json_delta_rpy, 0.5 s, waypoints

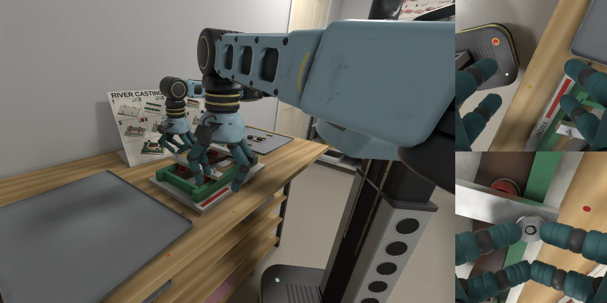R 576 -49 85, -1 -4 -100, 97 -24 0, 11, tips 19 -14 108, 19 14 108, -19 5 108, -19 -6 108. L 394 238 171, 0 0 -100, 98 -22 0, 56, tips 19 36 131, 19 -36 131, -19 -36 131, -19 36 131. Base. Camera 351 587 376, 8 -92 -39, -99 -10 4

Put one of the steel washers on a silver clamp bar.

{"right": {"position": {"x": -0.5, "y": 0.9, "z": -9.7}, "rotation": {"roll": -0.6, "pitch": -0.4, "yaw": 0.0}, "grip": 0.00, "thumb": {"thumb_x": 0.0, "thumb_y": 3.3, "thumb_z": -1.9}, "index": {"index_x": 0.0, "index_y": -7.2, "index_z": -4.6}, "middle": {"middle_x": 0.0, "middle_y": -6.9, "middle_z": -4.9}, "ring": {"ring_x": 0.0, "ring_y": 6.9, "ring_z": -5.0}}, "left": {"position": {"x": 0.1, "y": 0.4, "z": -0.1}, "rotation": {"roll": 0.0, "pitch": 0.1, "yaw": 0.0}, "index": {"index_x": 0.0, "index_y": -0.4, "index_z": 0.0}, "middle": {"middle_x": 0.0, "middle_y": -0.3, "middle_z": 0.0}, "ring": {"ring_x": 0.0, "ring_y": 0.3, "ring_z": 0.0}}, "base": {"forward": 0.1, "left": -0.1, "turn_left": 0.0}}
